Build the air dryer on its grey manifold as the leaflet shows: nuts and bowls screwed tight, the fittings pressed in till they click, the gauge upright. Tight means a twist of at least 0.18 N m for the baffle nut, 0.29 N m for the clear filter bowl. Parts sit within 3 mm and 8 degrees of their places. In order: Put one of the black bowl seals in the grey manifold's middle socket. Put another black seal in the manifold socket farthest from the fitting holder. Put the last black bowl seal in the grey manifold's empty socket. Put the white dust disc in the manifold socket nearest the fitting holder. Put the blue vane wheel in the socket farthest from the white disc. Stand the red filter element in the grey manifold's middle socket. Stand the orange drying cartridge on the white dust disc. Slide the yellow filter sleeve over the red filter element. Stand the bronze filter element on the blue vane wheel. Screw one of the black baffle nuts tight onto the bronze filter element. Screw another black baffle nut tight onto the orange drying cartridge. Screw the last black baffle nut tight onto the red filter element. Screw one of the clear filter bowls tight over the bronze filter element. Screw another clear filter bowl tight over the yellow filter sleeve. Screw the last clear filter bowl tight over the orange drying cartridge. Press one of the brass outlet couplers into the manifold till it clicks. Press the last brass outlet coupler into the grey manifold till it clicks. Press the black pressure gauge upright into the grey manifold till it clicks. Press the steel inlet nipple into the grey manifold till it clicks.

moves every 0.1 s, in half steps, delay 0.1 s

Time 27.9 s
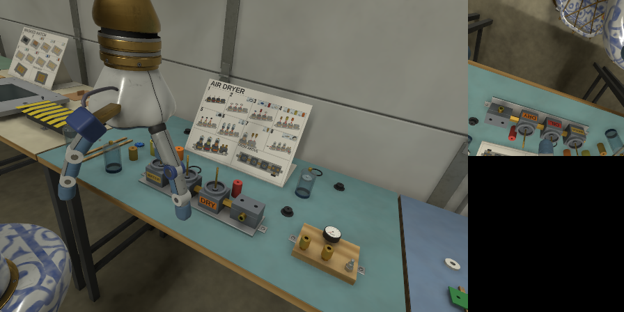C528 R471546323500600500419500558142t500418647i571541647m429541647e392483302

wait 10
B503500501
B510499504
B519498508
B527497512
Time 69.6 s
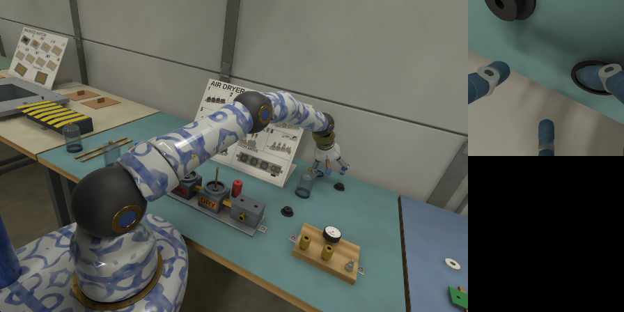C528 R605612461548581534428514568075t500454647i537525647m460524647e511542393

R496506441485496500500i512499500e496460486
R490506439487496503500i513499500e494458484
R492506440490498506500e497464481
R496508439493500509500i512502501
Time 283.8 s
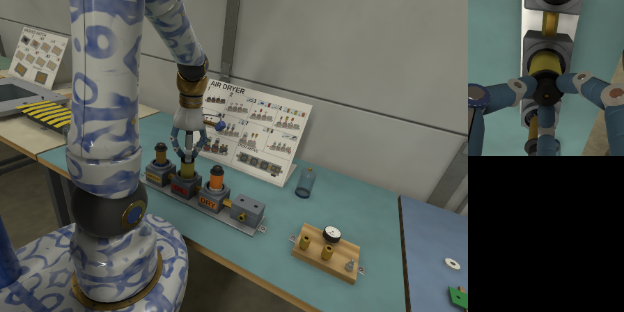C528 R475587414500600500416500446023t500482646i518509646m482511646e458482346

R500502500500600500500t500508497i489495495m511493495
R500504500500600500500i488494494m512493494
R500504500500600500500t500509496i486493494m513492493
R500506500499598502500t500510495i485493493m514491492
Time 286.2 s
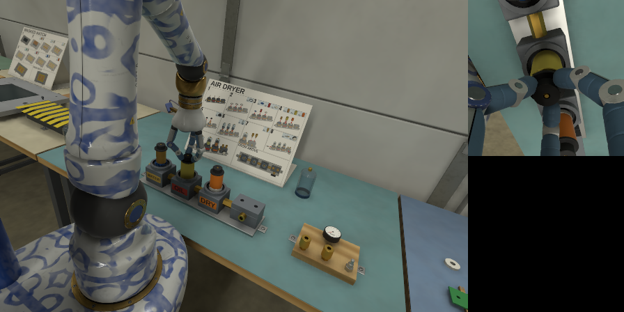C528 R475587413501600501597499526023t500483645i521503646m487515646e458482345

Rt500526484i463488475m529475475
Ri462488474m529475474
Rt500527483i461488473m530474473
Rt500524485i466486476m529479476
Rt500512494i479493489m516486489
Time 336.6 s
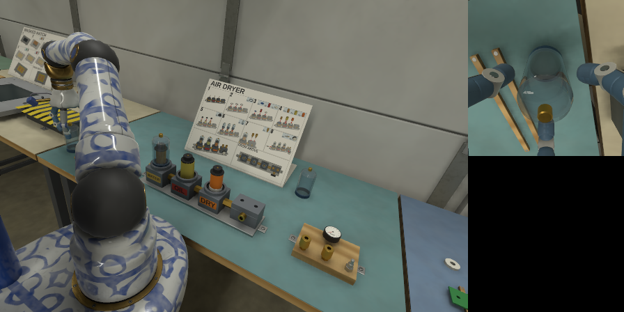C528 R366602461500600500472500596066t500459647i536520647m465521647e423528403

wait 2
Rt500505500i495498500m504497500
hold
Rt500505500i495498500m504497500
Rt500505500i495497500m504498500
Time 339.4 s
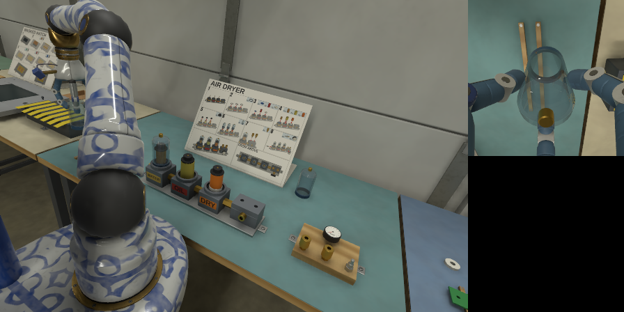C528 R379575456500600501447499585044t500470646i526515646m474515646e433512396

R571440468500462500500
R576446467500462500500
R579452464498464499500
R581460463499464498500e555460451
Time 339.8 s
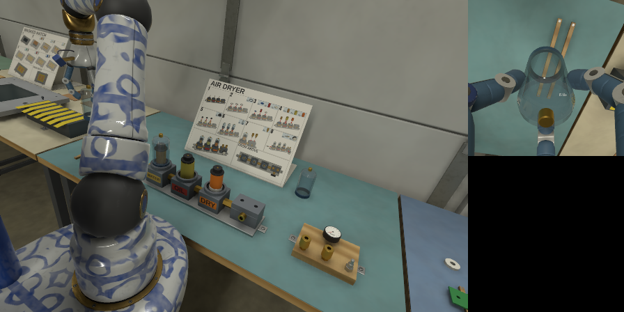C528 R395563449499600501425498566044t500470646i526515646m474515646e446500387

R583466463499462498500
R585474464498462499500
R586480462498464499500
R586484462498464499500
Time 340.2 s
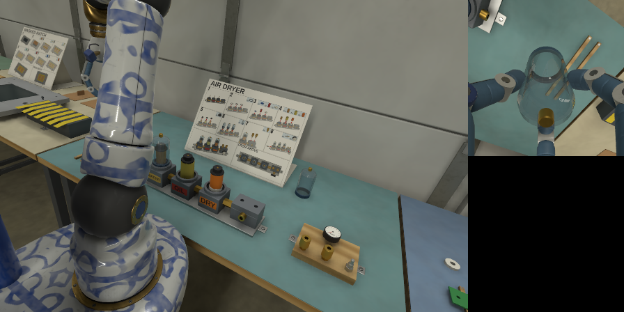C528 R413556441499600501410499543044t500470646i526515646m474515646e457491374

R588488460498462499500
R586492462499462498500
R586496462499464498500
R585498464498464499500m524487487
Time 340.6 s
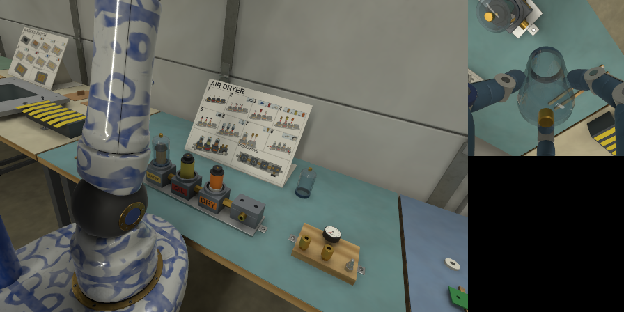C528 R432554432499600501401499516044t500470646i526515646m474515646e460485357

R583500463498462499500
R579500464499462498500
R578500466499464498500
R574502467498464499500
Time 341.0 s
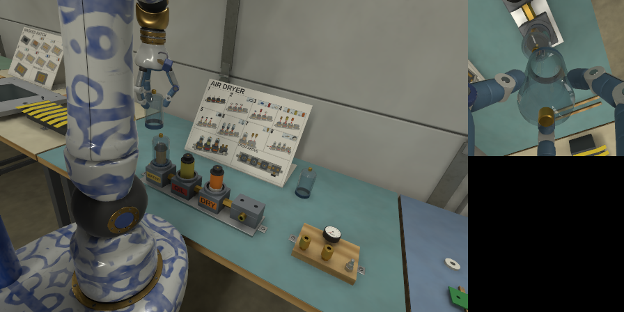C528 R451554425499600501401499487044t500470646i527515646m475515646e455482344

R571506468500464500500
R564510470501464498500i476485489m522487489
R557514474499464498500
R554526478499470498500
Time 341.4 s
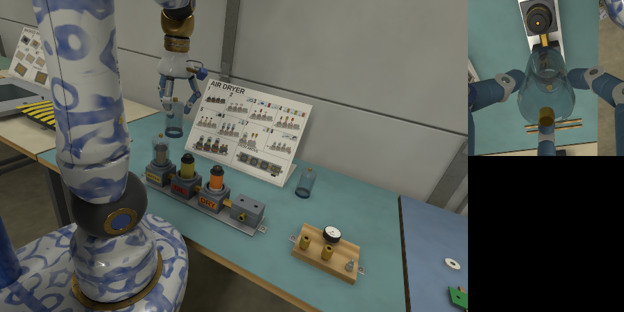C528 R466556418499600501408499460044t500470646i527515646m475515646e450482339

R547538480501480498500i475485488m522486489
R531542486501488498500
R517538492
R507524498
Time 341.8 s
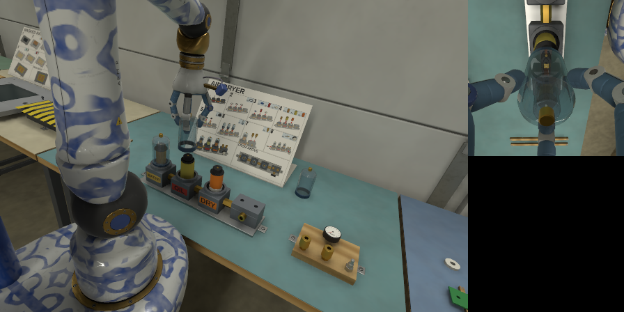C528 R475564414500600500415500448044t500470646i527515646m475515646e451482339

hold
hold
hold
R498502499498500499500
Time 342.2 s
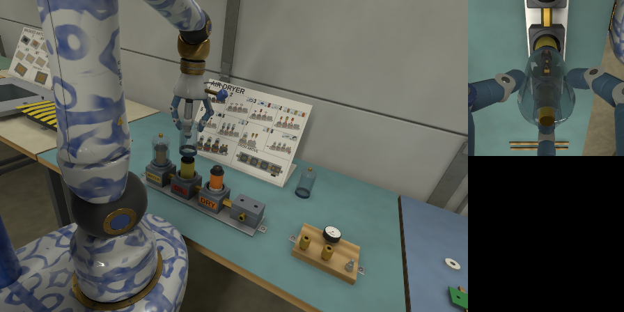C528 R475566414500600500415500448044t500470646i527515646m475515646e451482339

R499508498496500499500
R498514499
R500518500
R500526500
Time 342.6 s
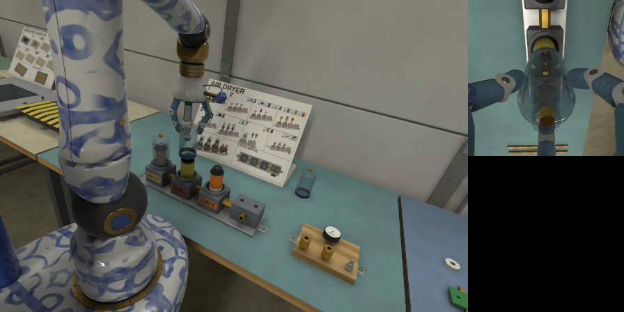C528 R475568414500600498415500448044t500470646i527515646m475515646e452482340

R500536500
R500548500
R500556500
R500550500
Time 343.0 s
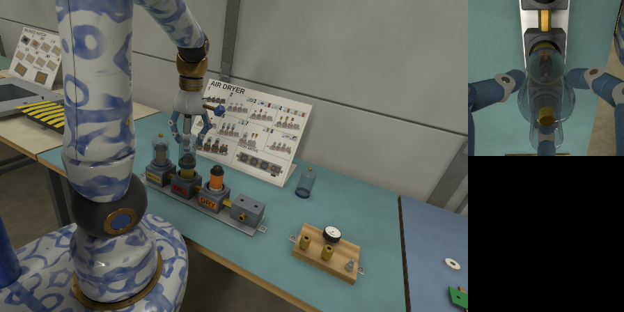C528 R475578414500600498415499448044t500470646i527515646m475515646e455482342

R500538500
R500520500501500498500
R500506500
hold
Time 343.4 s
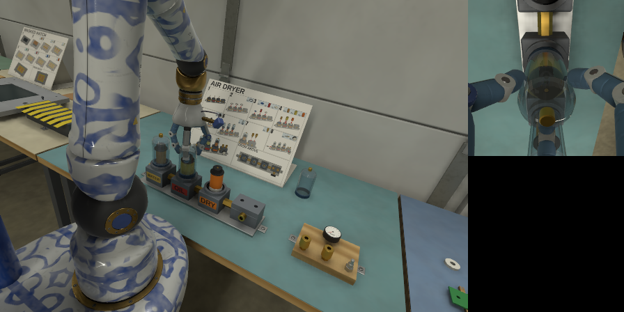C528 R475584414501600498415500448044t500470646i527515646m475515646e459482345

hold
R500502500501500502500
R500502500503508503500
R500502500504544501500
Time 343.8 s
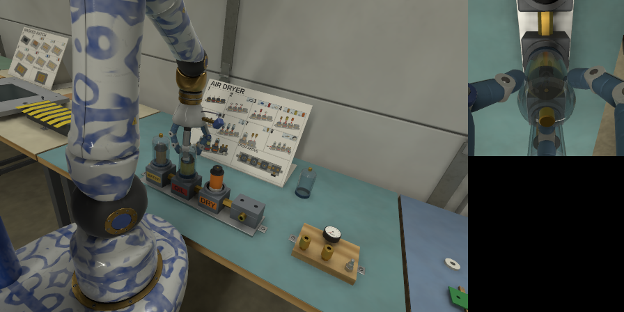C528 R475584414500600499414500448044t500470646i527515646m475515646e459482345

R500504500500584500500t501520492i474486488m521485489
R499504502500602500500
R499506502500604500500
R499506502499604502500
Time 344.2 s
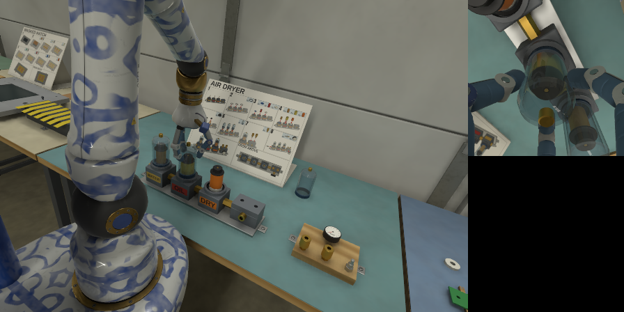C528 R475585414501600500400501508044t500470646i527515646m475515646e458482345

R501504502499604502500
R501504502500606500500
R499504502500604500500
R501504502500604500500
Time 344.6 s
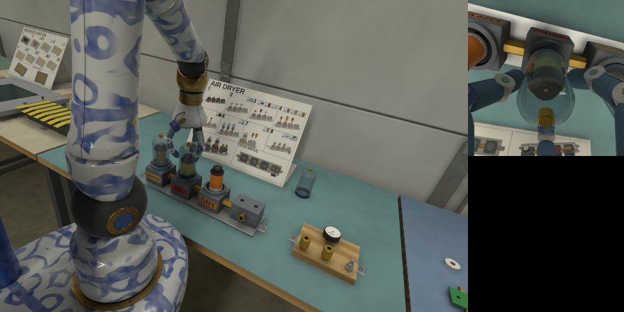C528 R475585414500600500436500577044t500470646i527515646m475515646e459482345

R501504502500604500500
R501504502502604501500
R501504502502604501500
R501504502500606500500
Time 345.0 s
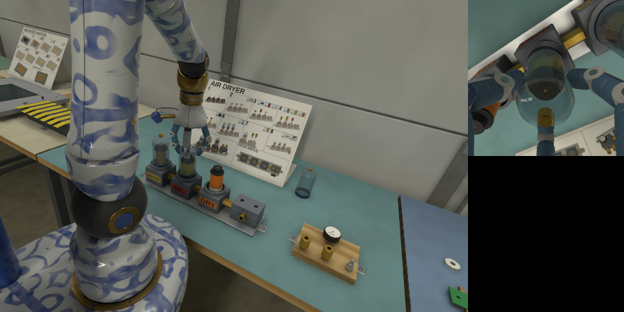C528 R475585414500600500509500600044t500469646i527515646m475514646e458482345

R501504502500606500500
R501504502500604500500
R501504502500604500500
R501504502500606500500
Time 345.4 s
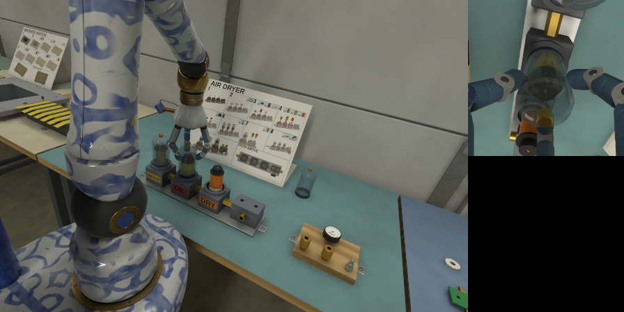C528 R475585414500600500578500563044t500469646i526515646m474514646e458482345

R502504501500604500500
R502504501500604500500
R500504500500604500500
R499502502500606500500
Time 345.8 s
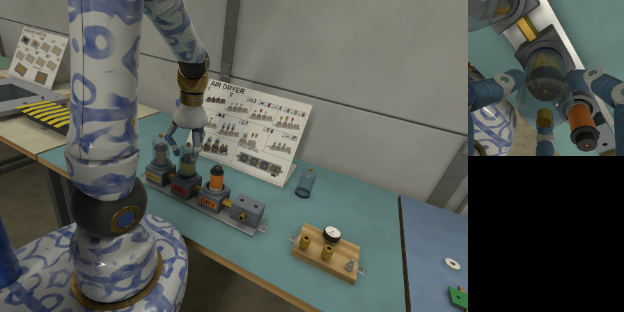C528 R475585414499600500599501489044t500469646i526515646m474514646e458482345

R499502502498606499500
R500504500498604499500
R500502500500604500500
R499502502500604500500t501521492i477485489
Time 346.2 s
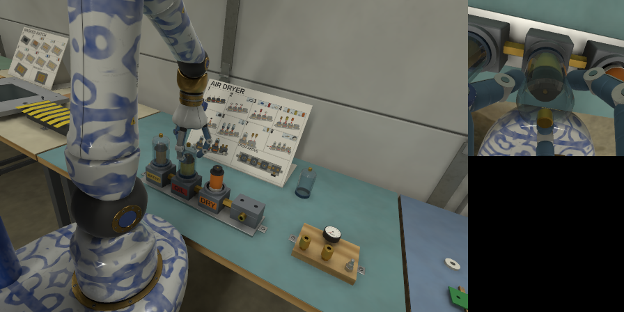C528 R475585413500600500561500421044t500470646i526515646m474514646e458482345

R499502502500596500500
R499502502500560500500
R500502500500522500500
hold
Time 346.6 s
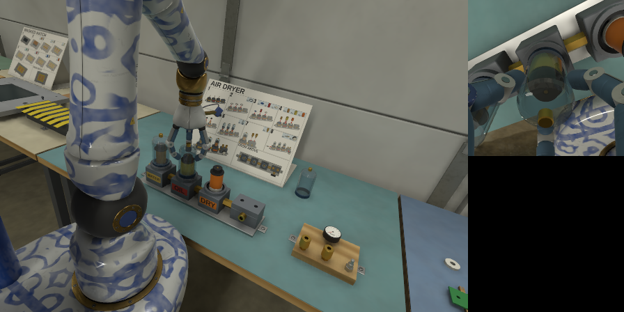C528 R475585413500600500510500400044t500470646i526515646m474514646e458482344

hold
Rt501515495i482488493m517490493
Rt500505498i494496498m506496498
Rt500499500i501500500m499500500
Rt500499500i501501500m499500500
Rt500498500i501501500m499501500
Rt500498500i501501500m498501500
Rt500494500i505503500m495503500
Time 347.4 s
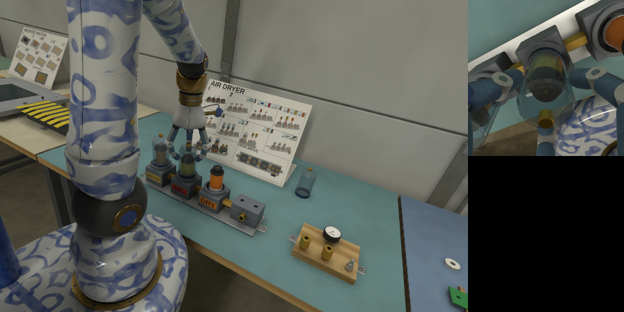C528 R475585414500600500509500400049t500467646i528517646m472516646e458482344

Ri506503500m494504500
Ri505502500m496503500
Rt500498500i502501500
R500500500500492500500
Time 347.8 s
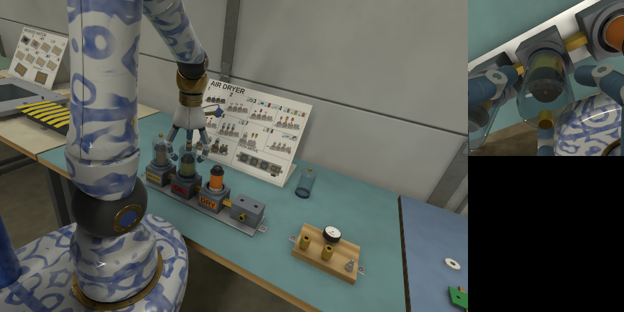C528 R475585413500600500509500400061t500462646i534519647m467519646e458482345

R502500501500456500500
R502500501500416500500
R500500500500398500500
R499500502500394500500
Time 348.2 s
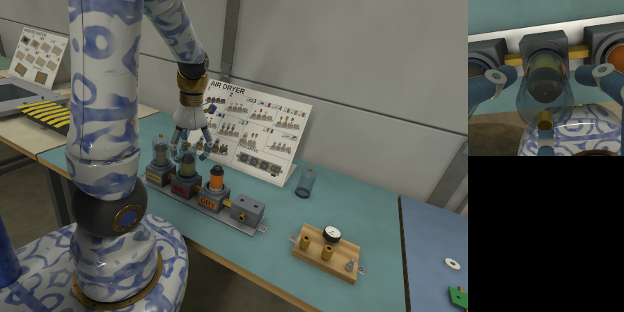C528 R475585414500600500551500414061t500461646i534519647m467519646e458482345

R501500502500396500500
R502500501500396500500
R500500500500396500500
R500500500500396500500
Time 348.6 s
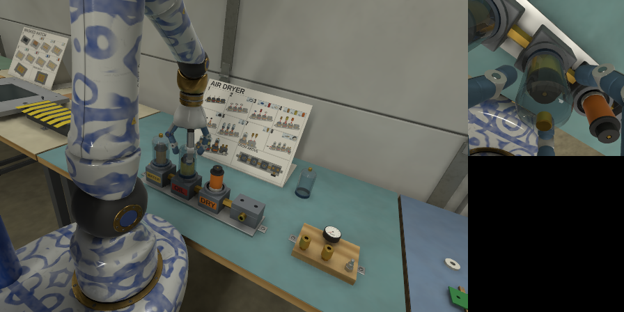C528 R475585414500600500597500477061t500461646i534519647m467519646e458482345

R500500500500394500500
R500500500500396500500
R500498500500396500500
R500498500500396500500
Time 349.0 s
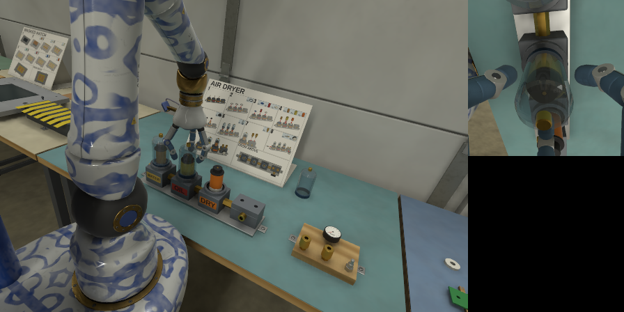C528 R475585414500600500584500555061t500461646i534519647m467519646e458482345

R500500500500396500500
R500500500500394500500
R500500500500396500500
R498500499500396500500
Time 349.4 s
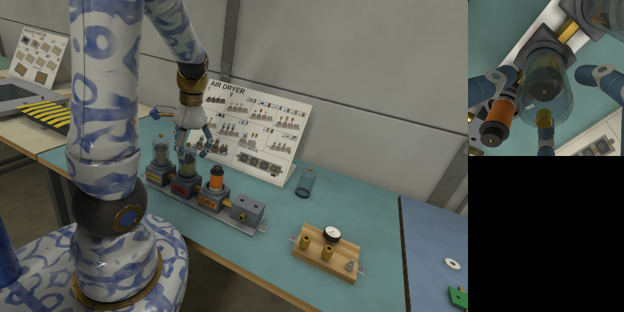C528 R475585414500600500518500598061t500461646i534519647m467519646e458482345

R500500500500396500500
R500500500500396500500
R500500500500396500500
R500500500500394500500
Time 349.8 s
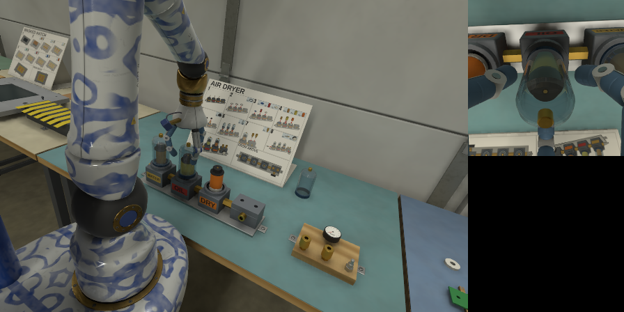C528 R475585414500600500442500581061t500461646i534519647m467519646e458482345

R500500500500396500500
R500500500500396500500
R500498500500394500500
R500498500500396500500
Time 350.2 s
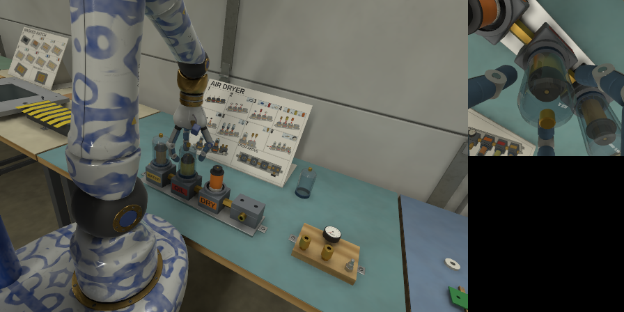C528 R475585414500600500401500513061t500461646i534519647m467519646e458482345

R500500500501396498500
R500500500502396499500
R500500500502396501500
R501500498500402500500
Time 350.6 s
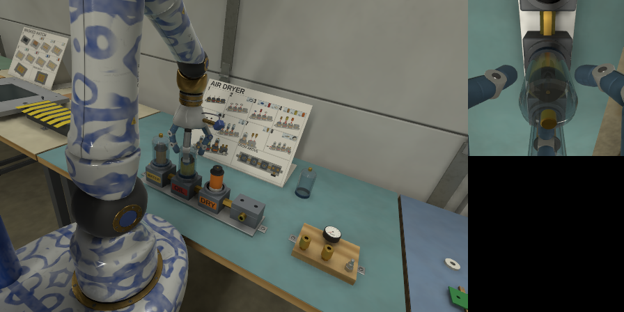C528 R475585414500600500421500438061t500461646i534519647m467519646e458482345

R500500500500440500500
R500500500500480500500
hold
hold
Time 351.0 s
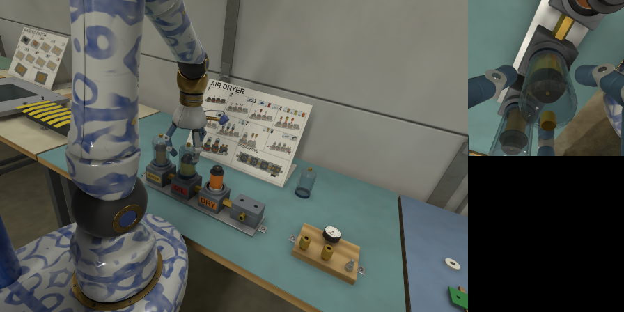C528 R475585414500600500449500414061t500461646i534519647m467519646e458482345

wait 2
Rt500505500i496498500m503498500
hold
Ri496498500
Rt500504500i496497500m503498500
Rt500504500i496497500m503498500
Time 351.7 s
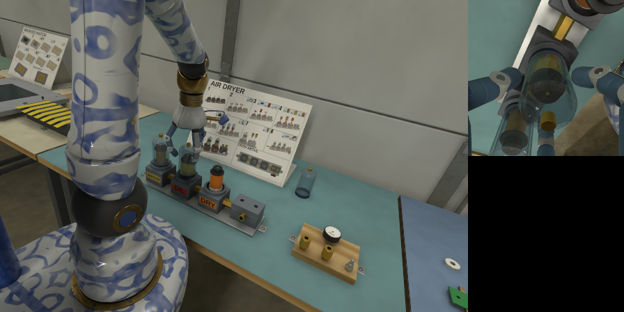C528 R475585414500600500449500414054t500466646i530518646m469518646e458482345

Rt500504500i496498500m503498500
Rt500504500i501500500m503498500
Rt500501500i499499499m500500501
Rt500507497i489494496m509495497
Rt500514495i479488492m518490493
Rt500519492i474485488m525486488
R498498499
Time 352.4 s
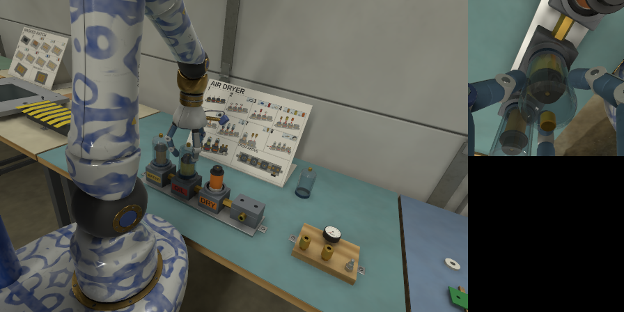C528 R475586414500600500449500414045t500471646i527515646m472516646e458482345

R498498499500524500500
R500498500500568500500m523488489
R500498500500596500500i475488489
R500498500500604500500
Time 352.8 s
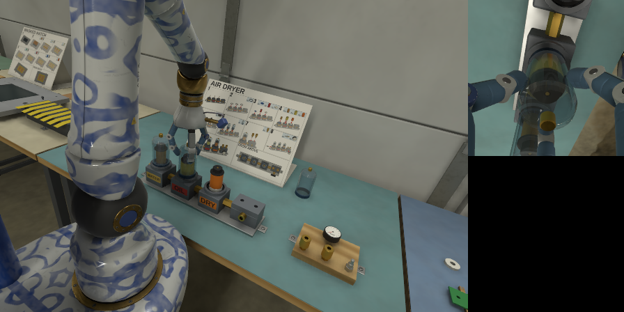C528 R475586414500600500423500436044t500471646i528514646m474515646e458482345

R500498500500606500500
R500498500500608500500
R500498500500606500500
R500498500499604502500
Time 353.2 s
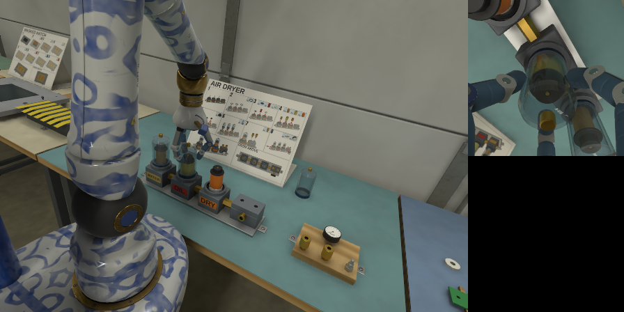C528 R475586414500600500401500512044t500471646i528514646m474515646e458482345

R500498500499606502500
R500498500500608500500
R500498500500608500500i474489489m522487490
R499498502500606500500
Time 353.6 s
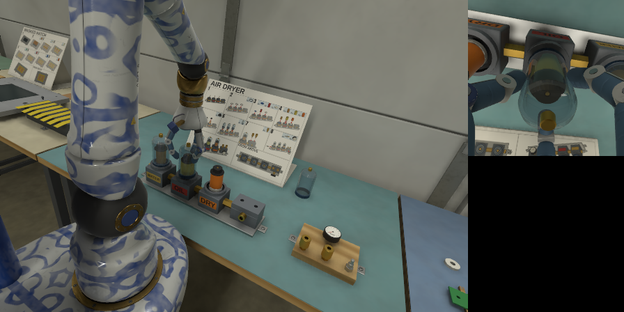C528 R475586413500600500441500581044t500471646i528514646m474515646e458482345

R499498502500606500500
R499498502500606500500
R499498502500604500500
R499498502500606500500
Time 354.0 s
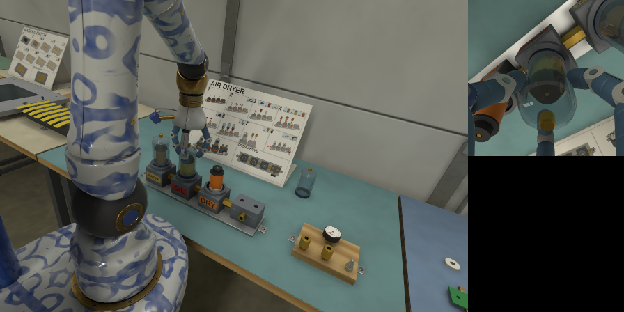C528 R475586413500600500519500598044t500471646i527515646m473515646e458482345

R499498502500606500500
R499498502500606500500
R501498502500606500500
R502498501500606500500
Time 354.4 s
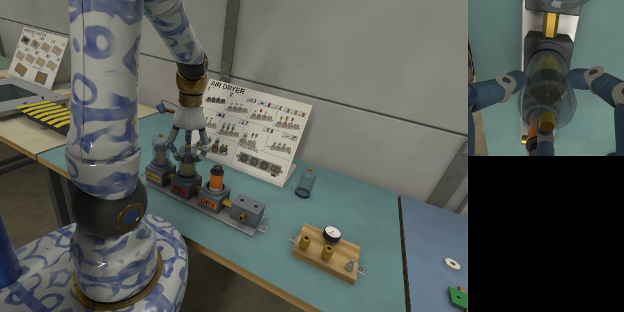C528 R475586413500600500585500553044t500471646i527515646m473515646e458482345

R502498501500606500500
R502498501500606500500
R502498501500606500500
R500498500500606500500
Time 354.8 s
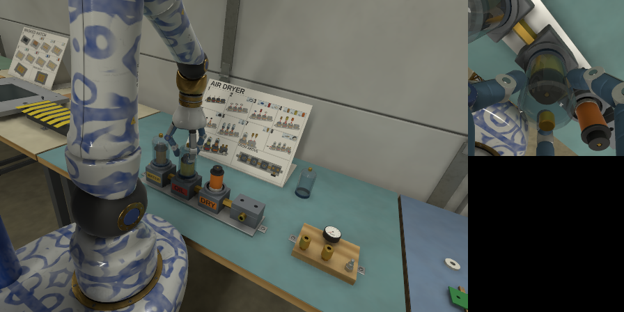C528 R475586414500600500597500475044t500471646i527515646m473515646e458482345

R500498500500608500500
R502498501500606500500m524488489
R502498501500606500500
R500498500500606500500
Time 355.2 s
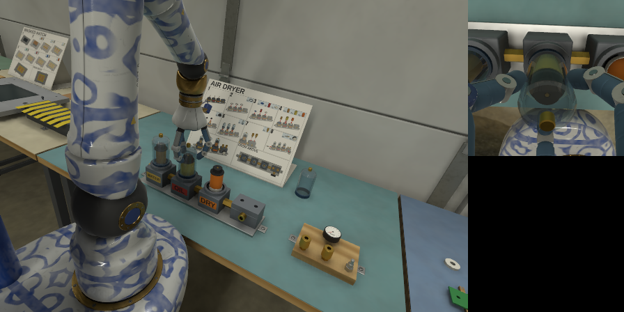C528 R475586414500600500548500412044t500471646i527515646m473515646e458482345

R500498500500582500500
R500498500500538500500
hold
hold
